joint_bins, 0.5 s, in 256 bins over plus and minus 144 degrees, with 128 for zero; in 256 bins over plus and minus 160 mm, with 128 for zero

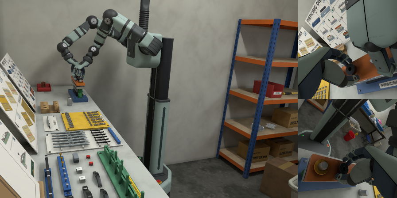R joints 118 3 9 76 -36 -69 -113, 470 -108 139, 0 0 -100, -83 55 0, 33, tips 13 16 105, 20 62 105, 5 62 106, -8 33 55. L joints 125 -14 51 104 63 4 44, 472 -5 138, 0 -1 -100, -93 -36 0, 33, tips 12 -17 104, 20 -61 105, 5 -62 106, -8 -34 55. Torso joints 800. Base. Camera 734 1629 470, -41 -87 -26, -91 40 8

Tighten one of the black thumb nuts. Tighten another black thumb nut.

128 128 128 128 128 128 128 68 128 133 128 129 124 128 128 122 128 128 128 128 128 128 128 128 128 128 128 74 128 125 128 128 131 128 128 133 127 128 128 128 128 128 128 128
